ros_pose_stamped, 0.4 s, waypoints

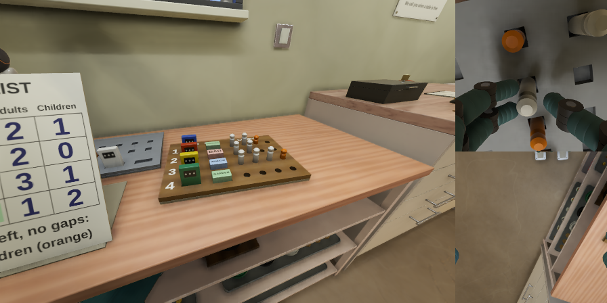R 318 -192 1294, 0 0 -100, 0 100 0, 126, tips 0 -75 146, 12 74 147, -12 74 147. L 58 713 839, 0 0 -100, 66 75 0, 21, tips 0 20 145, 12 -19 146, -12 -18 147. Base. Head 46 30. Camera 171 65 1060, 60 62 -51, 72 -70 0
right_pose: {position: {x: 0.3183, y: -0.1917, z: 1.2938}, orientation: {x: 0.000, y: 1.000, z: 0.000, w: 0.000}}
right_gripper: {position: 0.1261}
right_thumb: {thumb_x: 0.0000, thumb_y: -0.0749, thumb_z: 0.1456}
right_index: {index_x: 0.0115, index_y: 0.0736, index_z: 0.1467}
right_middle: {middle_x: -0.0115, middle_y: 0.0736, middle_z: 0.1467}
left_pose: {position: {x: 0.0579, y: 0.7134, z: 0.8388}, orientation: {x: -0.353, y: -0.936, z: -0.001, w: 0.002}}
left_gripper: {position: 0.0211}
left_thumb: {thumb_x: 0.0000, thumb_y: 0.0197, thumb_z: 0.1455}
left_index: {index_x: 0.0115, index_y: -0.0188, index_z: 0.1462}
left_middle: {middle_x: -0.0115, middle_y: -0.0181, middle_z: 0.1467}
base: {forward: 0.0000, left: 0.0000, turn_left: 0.000}
head: {pan: 0.800, tilt: 0.532}

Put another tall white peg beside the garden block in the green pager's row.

right_pose: {position: {x: 0.3178, y: -0.1915, z: 1.2939}, orientation: {x: 0.001, y: 1.000, z: 0.000, w: 0.000}}
left_pose: {position: {x: 0.0577, y: 0.7132, z: 0.8277}, orientation: {x: -0.349, y: -0.937, z: -0.002, w: 0.001}}
left_gripper: {position: 0.0213}
left_thumb: {thumb_x: 0.0000, thumb_y: 0.0190, thumb_z: 0.1454}
left_index: {index_x: 0.0115, index_y: -0.0189, index_z: 0.1462}
left_middle: {middle_x: -0.0115, middle_y: -0.0178, middle_z: 0.1468}
base: {forward: -0.0001, left: 0.0000, turn_left: 0.000}
head: {pan: 0.789, tilt: 0.530}
